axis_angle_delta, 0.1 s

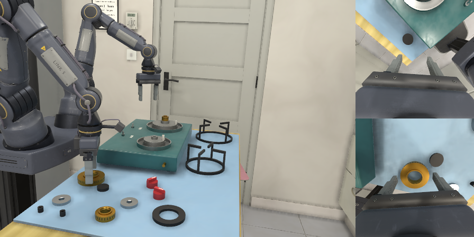R 364 -260 896, 0 0 -100, 37 -93 0, 96. L 356 328 1029, 0 0 -100, -74 -67 0, 67. Base. Camera 763 -989 1274, -18 95 -24, 98 20 5

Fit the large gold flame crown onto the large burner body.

right position: 0.0 0.0 -1.0; rotation: -0.14 -0.98 -0.13 0.1
left position: 0.0 0.0 0.0; rotation: -1.00 -0.05 0.05 0.1
